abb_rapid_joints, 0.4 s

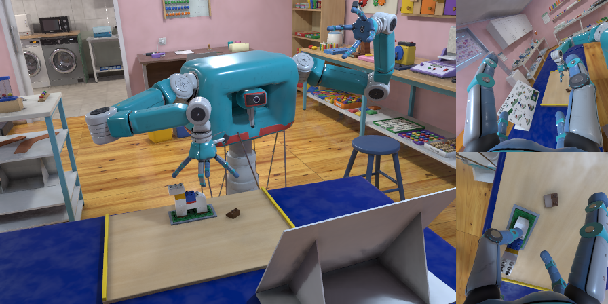R joints 40 78 -30 131 -92 97 -84, 343 -338 143, 0 1 -100, 79 -61 -1, 46, tips 0 -29 123, 95 0 109, 0 30 123, -96 0 109. L joints 53 54 10 117 -62 67 -87, 390 187 518, 20 -98 -7, -96 -21 21, 126, tips 0 73 123, 73 0 123, 0 -73 123, -73 0 123. Torso joints 355. Base. Camera 1319 -800 658, -81 45 -37, 51 86 -6
T_ROB_R: MoveAbsJ [39.8,78.2,-30.0,131.1,-91.8,97.4,-83.7], vmax, fine, tool0;
T_ROB_R: g_MoveTo 45.6;
T_ROB_R: Set_thumb [0.0,-29.5,122.9];
T_ROB_R: Set_index [95.5,0.0,109.1];
T_ROB_R: Set_middle [0.0,29.5,123.2];
T_ROB_R: Set_ring [-95.7,0.0,108.9];
T_ROB_L: MoveAbsJ [52.8,54.0,10.3,116.6,-62.5,66.8,-86.9], vmax, fine, tool0;
T_ROB_L: g_MoveTo 126.1;
T_ROB_L: Set_thumb [0.0,72.7,123.1];
T_ROB_L: Set_index [72.8,0.0,123.1];
T_ROB_L: Set_middle [0.0,-72.8,123.1];
T_ROB_L: Set_ring [-72.8,0.0,123.1];
Set_torso [354.7];
Set_base [0.0,0.0,0.0];

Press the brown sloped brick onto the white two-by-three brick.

T_ROB_R: MoveAbsJ [45.3,65.9,-37.8,125.7,-99.7,100.5,-62.3], vmax, fine, tool0;
T_ROB_R: g_MoveTo 45.5;
T_ROB_R: Set_thumb [0.0,-28.8,123.2];
T_ROB_R: Set_index [95.8,0.0,108.9];
T_ROB_R: Set_middle [0.0,29.3,123.1];
T_ROB_R: Set_ring [-96.1,0.0,108.5];
T_ROB_L: MoveAbsJ [52.7,53.9,10.3,116.5,-62.5,66.8,-86.9], vmax, fine, tool0;
